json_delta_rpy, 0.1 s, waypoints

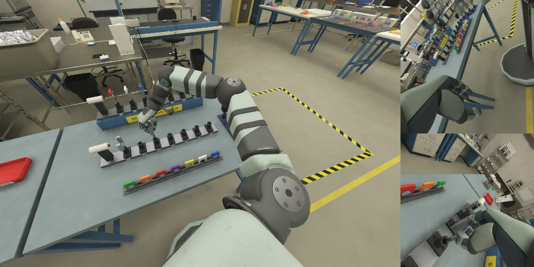R 568 -144 137, 0 1 -100, 24 97 0, 12, tips 13 26 104, 18 51 105, 3 50 104, -10 48 102. L 197 482 159, -8 9 -99, -61 79 12, 30, tips 13 -18 104, 17 -60 105, 3 -60 105, -11 -61 103. Base. Head -41 50. Camera 112 -49 602, 48 -42 -77, -66 -75 0

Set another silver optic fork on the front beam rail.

{"right": {"position": {"x": -0.1, "y": -0.2, "z": 0.4}, "grip": 0.00, "thumb": {"thumb_x": 0.3, "thumb_y": 9.7, "thumb_z": -3.0}, "index": {"index_x": -0.3, "index_y": -6.7, "index_z": -2.1}, "middle": {"middle_x": 0.1, "middle_y": -2.1, "middle_z": -1.1}, "ring": {"ring_x": 0.2, "ring_y": -1.8, "ring_z": -0.7}}, "left": {"position": {"x": 0.1, "y": 0.0, "z": 0.0}, "rotation": {"roll": -0.1, "pitch": 0.1, "yaw": -0.4}, "thumb": {"thumb_x": -0.7, "thumb_y": 0.2, "thumb_z": 0.0}, "index": {"index_x": 0.0, "index_y": -0.3, "index_z": 0.0}, "middle": {"middle_x": 0.0, "middle_y": -0.2, "middle_z": 0.1}, "ring": {"ring_x": 0.0, "ring_y": 0.5, "ring_z": 0.0}}, "base": {"forward": -0.1, "left": 0.0, "turn_left": 0.0}}
